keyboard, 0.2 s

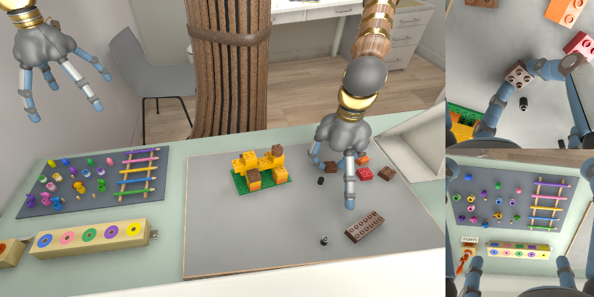R -438 326 567, 0 100 0, 83 0 -56, 195, tips 0 -110 179, 109 0 179, 0 109 179, -109 0 179. L 271 555 460, 0 100 1, 100 0 -4, 32, tips 0 26 178, 143 0 160, 0 -25 179, -146 0 158. Base. Camera 595, -6 71 70, 100 9 0

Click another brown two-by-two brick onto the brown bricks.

L> a2 r11 x8 thumb 0 -3 1 middle 0 3 0
